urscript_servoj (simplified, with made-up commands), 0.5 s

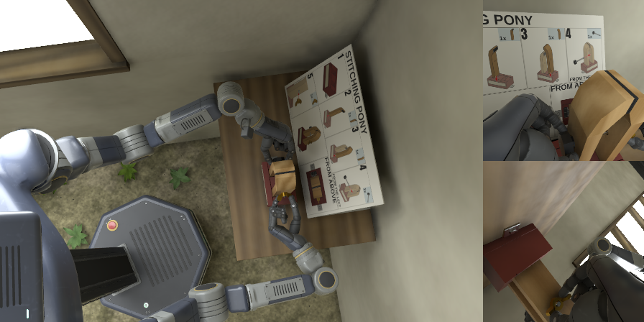R joints 5 39 13 45 71 -110 153, 553 -66 946, 47 88 6, -83 47 -30, 10, tips 15 29 124, 15 65 125, 7 43 74, -10 41 66, -21 39 59. L joints 10 37 -15 71 51 -74 1, 587 41 952, -20 -61 -76, -95 31 0, 16, tips 16 -25 124, 15 -68 125, 6 -45 63, -10 -43 56, -22 -42 51. Torso joints 628. Base. Camera 402 -114 2169, 7 16 -98, 90 -43 0
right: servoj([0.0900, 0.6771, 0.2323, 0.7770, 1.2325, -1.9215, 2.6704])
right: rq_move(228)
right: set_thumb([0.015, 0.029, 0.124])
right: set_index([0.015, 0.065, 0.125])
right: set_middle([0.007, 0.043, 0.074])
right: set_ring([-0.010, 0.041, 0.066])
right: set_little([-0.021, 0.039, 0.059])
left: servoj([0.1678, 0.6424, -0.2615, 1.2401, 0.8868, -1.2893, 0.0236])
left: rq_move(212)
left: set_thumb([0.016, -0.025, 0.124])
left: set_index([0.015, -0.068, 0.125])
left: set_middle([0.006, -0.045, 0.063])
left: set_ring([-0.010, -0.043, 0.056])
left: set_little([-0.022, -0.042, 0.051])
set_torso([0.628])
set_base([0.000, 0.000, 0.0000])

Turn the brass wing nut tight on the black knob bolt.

right: servoj([0.1202, 0.5730, 0.1798, 1.0062, 1.1470, -1.8337, 2.2579])
right: rq_move(229)
right: set_thumb([0.018, 0.029, 0.124])
right: set_index([0.014, 0.065, 0.125])
right: set_middle([0.006, 0.043, 0.073])
right: set_ring([-0.010, 0.041, 0.065])
right: set_little([-0.021, 0.040, 0.059])
left: servoj([0.1685, 0.6425, -0.2609, 1.2399, 0.8890, -1.2900, 0.0210])
left: rq_move(252)
left: set_thumb([0.018, -0.058, 0.112])
left: set_index([0.021, -0.037, 0.113])
left: set_ring([-0.011, -0.042, 0.056])
left: set_little([-0.021, -0.041, 0.051])
set_base([0.000, 0.000, 0.0002])
